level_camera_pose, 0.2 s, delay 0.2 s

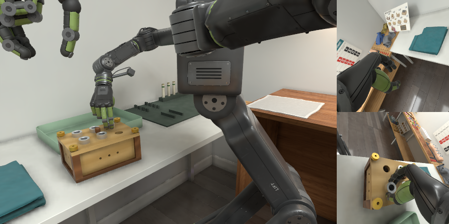R -222 311 835, 0 100 0, 10 0 -100, 27, tips 15 24 124, 24 66 125, 6 66 125, -10 43 56, -22 42 51. L -161 15 332, -1 100 0, 99 1 12, 34, tips 15 -22 125, 24 -71 125, 6 -71 125, -10 -40 66, -21 -39 59. Base. Camera 1192, -1 31 95, 100 3 0
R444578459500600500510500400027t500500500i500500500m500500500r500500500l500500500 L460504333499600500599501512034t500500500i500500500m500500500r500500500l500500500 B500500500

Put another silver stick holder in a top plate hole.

R444577459500600500510500400026t500499500i500501500m500501500r500499500l501500500 Lt501500500
